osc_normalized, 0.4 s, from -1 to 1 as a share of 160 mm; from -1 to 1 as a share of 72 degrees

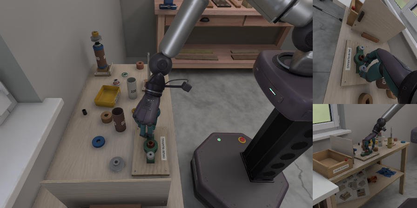R 524 112 57, 0 1 -100, 38 92 0, 19, tips 16 28 124, 25 61 126, 6 63 126, -10 43 56, -22 42 51. Base. Camera 506 493 572, 0 -71 -70, -100 -1 2

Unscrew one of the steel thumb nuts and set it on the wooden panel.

[0.001, -0.002, 0.004, -0.002, 0.001, -0.626, 0.28, -0.009, -0.036, 0.001, -0.006, 0.055, 0.000, 0.000, 0.049, -0.004, 0.001, -0.016, 0.041, -0.003, -0.014, 0.033, 0.000, 0.000, 0.000]
